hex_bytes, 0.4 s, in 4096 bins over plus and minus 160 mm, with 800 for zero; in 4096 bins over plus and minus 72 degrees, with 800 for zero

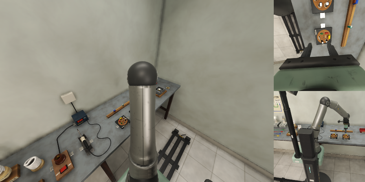R 10 579 587, -9 99 14, -72 -16 67, 53. Base. Camera 1521, 0 58 81, 100 0 0

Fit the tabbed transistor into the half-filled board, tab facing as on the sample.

80080080080080080045E800800800
